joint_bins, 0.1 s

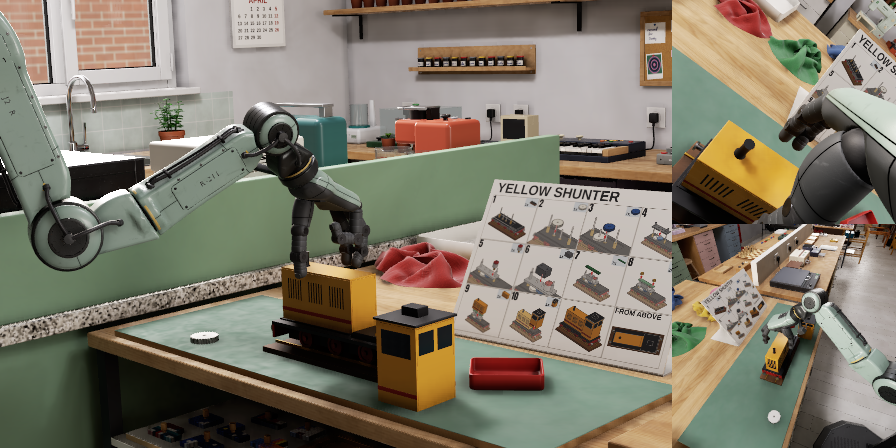R joints 34 11 108 15 -85 -22, 564 -241 173, 0 0 -100, 99 -16 0, 94, tips 20 0 149, 31 112 150, 9 114 150, -13 48 79. Torso joints 787. Camera -829 -1331 532, 78 60 -17, 60 -80 -4

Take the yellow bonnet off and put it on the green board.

128 127 124 128 133 127 175 127 127 128 128 126 128 128 126 128 128 128 128 128
